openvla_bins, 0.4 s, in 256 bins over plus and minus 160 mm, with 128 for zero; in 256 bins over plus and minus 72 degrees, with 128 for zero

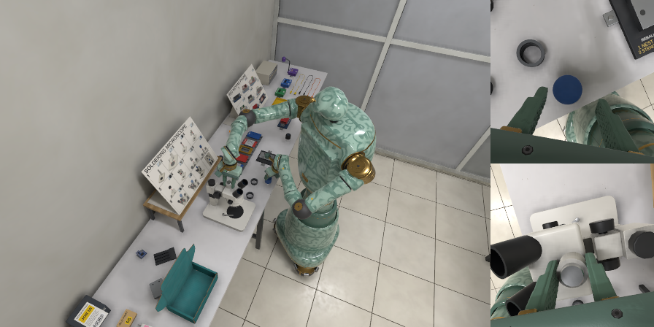R -80 104 1504, -6 75 65, -92 -30 26, 34. L 151 72 1762, -19 39 90, 87 -36 33, 62. Base. Camera 1443, 1 -67 -75

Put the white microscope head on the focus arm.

128 125 125 128 128 128 0 128 128 128 128 128 128 143 128 128 128
